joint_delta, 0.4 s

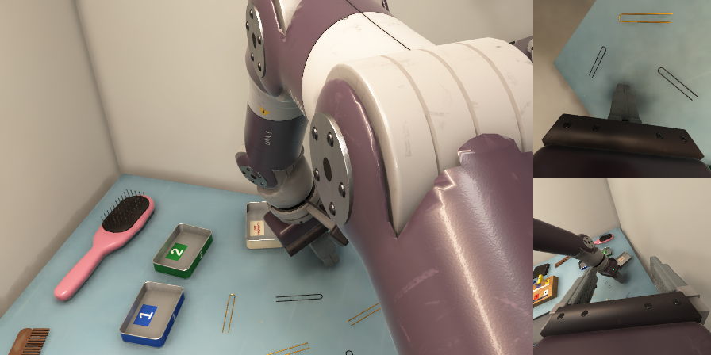R joints -1 -3 47 114 -47 -44 -156, 477 -71 1073, 70 51 -50, 55 -83 -9, 94. L joints -9 62 17 71 43 33 -26, 526 32 818, 1 -37 -93, -4 93 -37, 0. Torso joints 752. Camera 29 318 1404, 74 -29 -61, -41 -91 -5

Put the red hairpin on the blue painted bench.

L500501500499500500499515
